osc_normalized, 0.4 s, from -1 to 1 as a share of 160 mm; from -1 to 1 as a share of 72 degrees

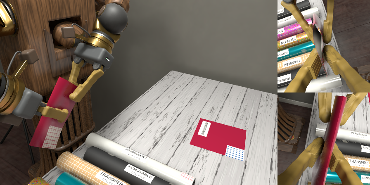R 449 -288 171, 0 71 -71, 100 0 1, 2. L 448 -241 198, 0 -71 -71, -100 0 0, 2. Camera 825 -516 451, -50 72 -48, 81 58 1

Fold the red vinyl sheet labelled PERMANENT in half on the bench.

[-0.001, 0.003, -0.001, 0.000, 0.000, 0.000, 0.21, 0.000, 0.000, 0.000, 0.000, 0.000, 0.000, 1.00]
